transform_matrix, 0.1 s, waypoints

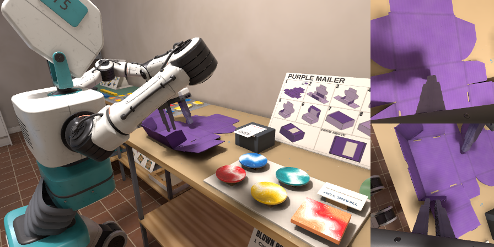R 403 -87 112, 32 14 -94, 83 -51 21, 12. L 619 37 44, 16 -31 -94, -6 -95 30, 0. Base. Camera -133 -814 460, 60 72 -35, 74 -66 -8
right matrix: 0.452 0.832 0.322 0.403 0.847 -0.514 0.139 -0.087 0.281 0.209 -0.937 0.112; gripper: 0.012
left matrix: 0.986 -0.060 0.156 0.619 -0.009 -0.951 -0.310 0.037 0.167 0.305 -0.938 0.044; gripper: 0.000
base: 0.000 0.000 0.000

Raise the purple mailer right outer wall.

right matrix: 0.572 0.766 0.293 0.413 0.757 -0.631 0.170 -0.109 0.314 0.125 -0.941 0.115
left matrix: 0.986 -0.054 0.155 0.619 -0.002 -0.948 -0.318 0.037 0.164 0.314 -0.935 0.044
base: 0.000 0.000 -0.001
